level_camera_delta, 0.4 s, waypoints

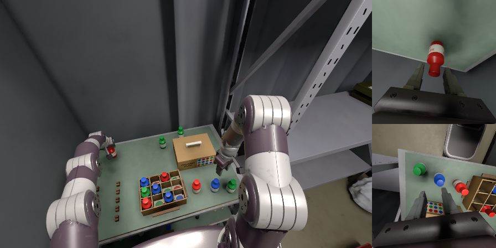R 175 681 398, 0 100 0, -81 0 -58, 38. L -474 770 610, -20 86 47, -92 0 -39, 48. Base. Camera 882, 0 69 73, 100 0 0

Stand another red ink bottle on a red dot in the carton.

R500500500500500500500 L500500500500500500470 B500500500
